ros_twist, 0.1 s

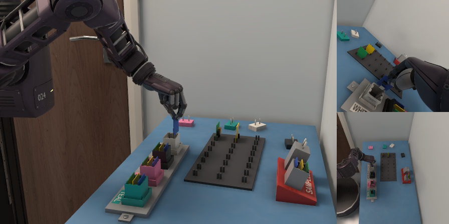R 478 -41 108, 19 -3 -98, 97 -15 19, 0, tips 13 37 103, 19 45 105, 5 44 104, -9 35 47, -18 35 42. Base. Camera 583 -953 400, -13 95 -29, 99 13 -2

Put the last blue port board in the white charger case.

twist: {linear: {x: -0.002, y: 0.002, z: -0.010}, angular: {x: 0.07, y: 0.10, z: 0.09}}
gripper: {position: 0.000}
thumb: {thumb_x: 0.000, thumb_y: 0.000, thumb_z: 0.000}
index: {index_x: 0.000, index_y: 0.000, index_z: 0.000}
middle: {middle_x: 0.000, middle_y: 0.000, middle_z: 0.000}
ring: {ring_x: 0.000, ring_y: 0.000, ring_z: 0.000}
little: {little_x: 0.000, little_y: 0.000, little_z: 0.000}
cmd_vel: {linear: {x: 0.000, y: 0.000}, angular: {z: 0.00}}
